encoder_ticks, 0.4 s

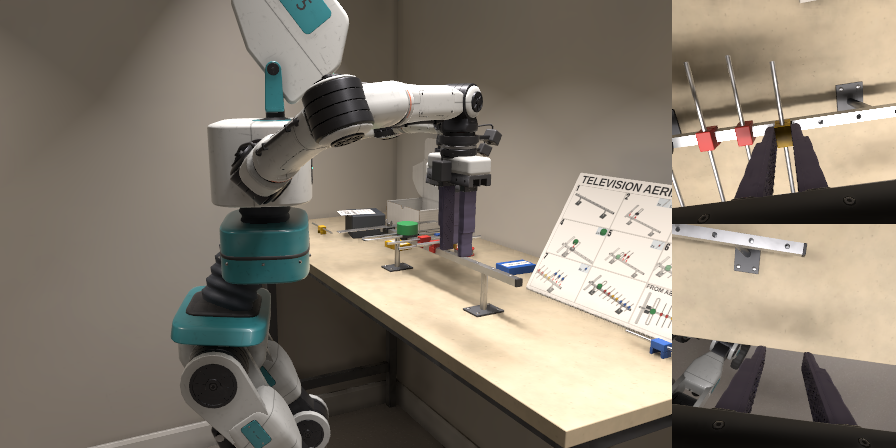R joints 137 59 -123 111 -67 90 25, 400 -299 180, 0 0 -100, 35 -94 0, 46. L joints 103 4 -93 79 103 -90 95, 454 -40 134, 1 0 -100, 35 -94 1, 19. Torso joints 309. Base. Camera 122 -1351 452, 6 98 -21, 100 -6 -1
3601,2725,644,3315,1291,3072,2328,46,3223,2097,991,2946,3220,1020,3131,19,309,0,0,2048

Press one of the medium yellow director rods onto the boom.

3601,2725,644,3315,1291,3072,2328,46,3218,2096,989,2942,3220,1019,3126,0,309,0,0,2048
